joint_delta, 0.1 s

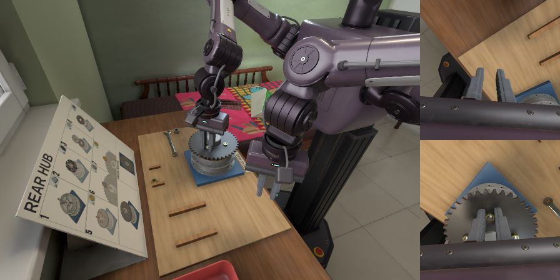R joints 123 12 -121 101 -61 27 -50, 456 -21 128, 0 0 -100, 73 -68 0, 13. L joints 142 47 -133 125 -70 26 33, 399 217 168, 0 0 -100, 80 -60 0, 19. Torso joints 664. Base. Camera 633 459 552, -28 -74 -61, -94 34 2

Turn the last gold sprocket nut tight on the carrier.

R465517540489450476744493 L500500500499500500500500 B500500500
